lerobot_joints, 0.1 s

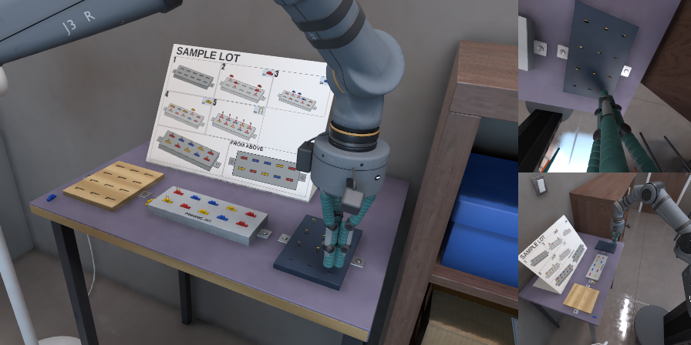R joints 32 2 59 74 -15 55 -108, 577 -338 42, 0 0 -100, 87 -50 0, 2. Torso joints 773. Base. Camera 84 -426 441, 81 36 -46, 43 -90 4
{"j1.pos": 32.0, "j2.pos": 1.6, "j3.pos": 58.8, "j4.pos": 73.7, "j5.pos": -14.6, "j6.pos": 55.2, "j7.pos": -108.2, "grip.pos": 2, "t1.pos": 773.0, "forward.pos": 0.0, "left.pos": 0.0, "turn_left.pos": 0.0}

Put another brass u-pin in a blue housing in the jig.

{"j1.pos": 31.8, "j2.pos": 1.3, "j3.pos": 56.6, "j4.pos": 74.7, "j5.pos": -15.1, "j6.pos": 56.8, "j7.pos": -108.2, "grip.pos": 0, "t1.pos": 773.0, "forward.pos": 0.0, "left.pos": 0.0, "turn_left.pos": 0.0}
